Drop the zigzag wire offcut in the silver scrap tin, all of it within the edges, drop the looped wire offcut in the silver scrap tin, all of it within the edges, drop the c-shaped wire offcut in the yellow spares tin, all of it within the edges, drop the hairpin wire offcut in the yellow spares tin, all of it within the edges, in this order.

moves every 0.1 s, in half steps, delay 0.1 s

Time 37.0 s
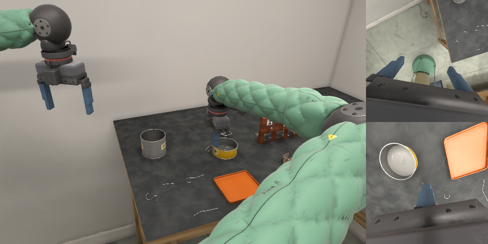C528 R531637457499600499522499402000e569558338 L423580410500600500597500475110e298541402

R554528574e444546571
R544554559e448560564
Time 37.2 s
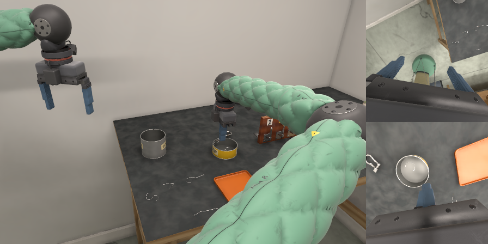C528 R538638467499600499522499402000e564559344 L423580410500600500597500475110e298541402

R527564537e457554549
R511558516e469548537
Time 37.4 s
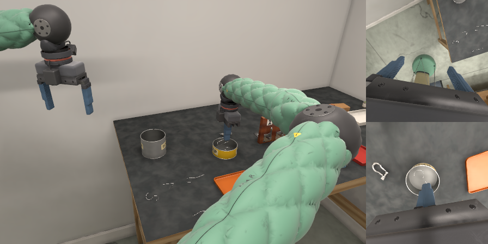C528 R543643474499600499522499402000e560564349 L423580410500600500597500475110e298541402

R503534502
hold
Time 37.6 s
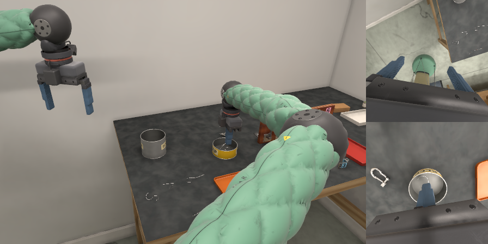C528 R544650476499600499522500402000e559568351 L423580411500600500597500475110e298541402

hold
hold
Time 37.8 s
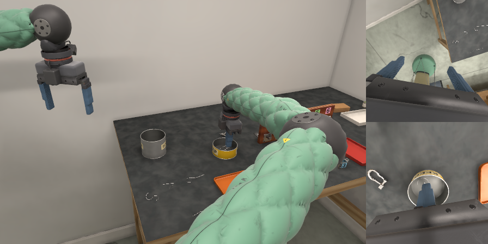C528 R545652476500600500522500402000e559568351 L423580410500600500597500475110e298541402

hold
R498498499
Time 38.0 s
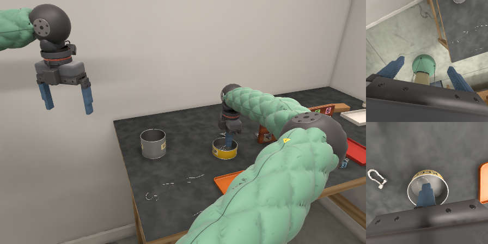C528 R544652476500600500522500402000e559568351 L423580410500600500597500475110e298541402

R498498499
hold
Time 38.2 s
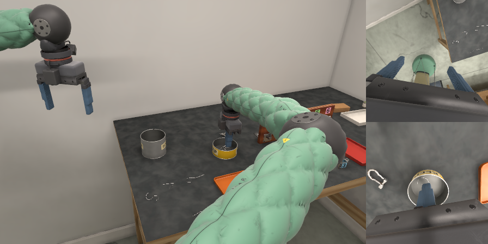C528 R544652476500600500522500402000e559569352 L423580410500600500597500475110e298541402

R498496496500500500522
hold
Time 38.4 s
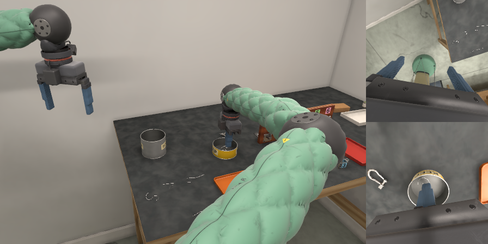C528 R544652476500600500522500402000e559569352 L423580410500600500597500475110e298541402

hold
R498496499
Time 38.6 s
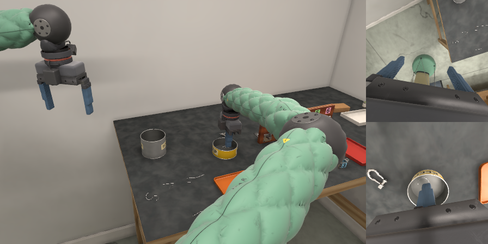C528 R544652476500600500522500402007e559569351 L423580410500600500597500475110e298541402

hold
hold
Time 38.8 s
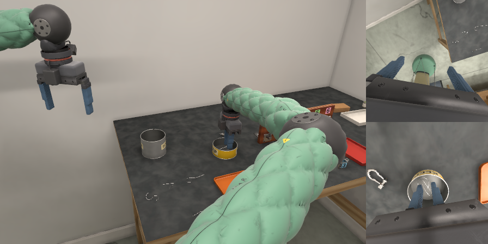C528 R544652476500600500522500402022e559569352 L423580410500600500597500475110e298541402

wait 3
R498494496
hold
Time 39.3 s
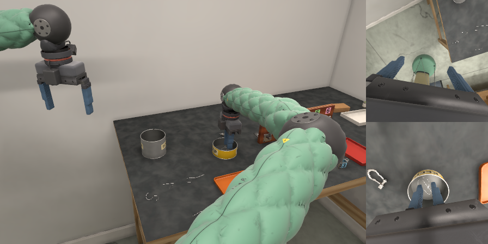C528 R544652476500600500522500402022e559569352 L423580410500600500597500475110e298541402

R499496497
hold
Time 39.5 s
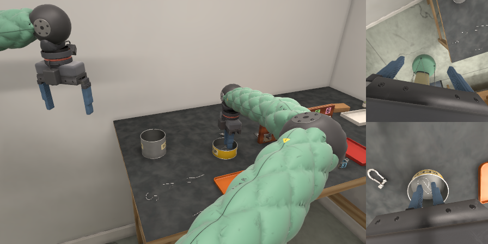C528 R544652476500600500522500402022e559568351 L423580410500600500597500475110e298541402

hold
R499464497
R499432497
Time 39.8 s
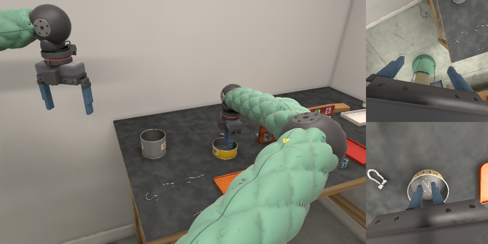C528 R544652476500600500522500402022e559569351 L423580410500600500597500475110e298541402

R498408496
R497410498
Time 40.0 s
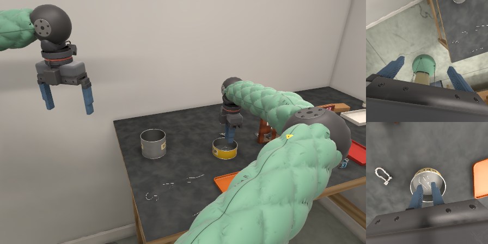C528 R545643476500600500522500402022e559566351 L423580410500600500597500475110e298541402

R498418499
R498438499
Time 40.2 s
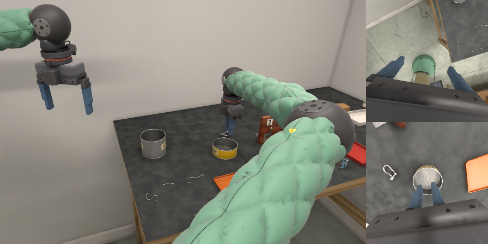C528 R544634476500600500522500402022e559562350 L423580410500600500597500475110e298541402

R499466497
R499486497
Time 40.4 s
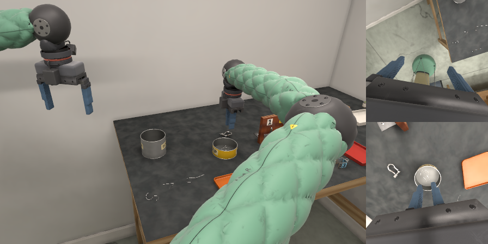C528 R544628476500600500522500402022e559559349 L423580410500600500597500475110e298541402

hold
hold
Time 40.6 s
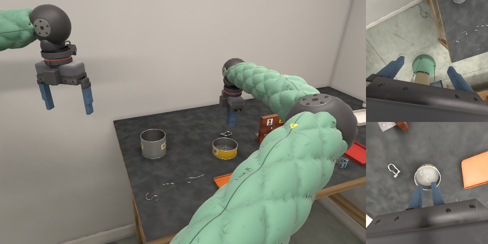C528 R544628476500600500522500402022e559559349 L423580410500600500597500475110e298541402

hold
hold
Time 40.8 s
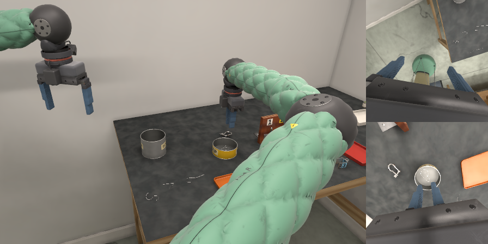C528 R544628476500600500522500402022e559558349 L423580410500600500597500475110e298541402

hold
hold
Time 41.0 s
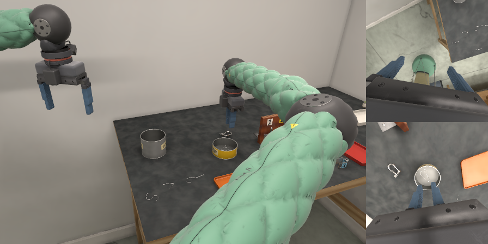C528 R544628476500600500522500402022e559558349 L423580410500600500597500475110e298541402

hold
hold
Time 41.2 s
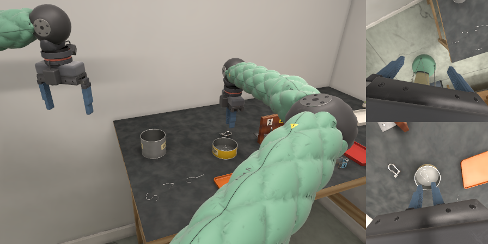C528 R544628476500600500522500402022e559558349 L423580410500600500597500475110e298541402

done
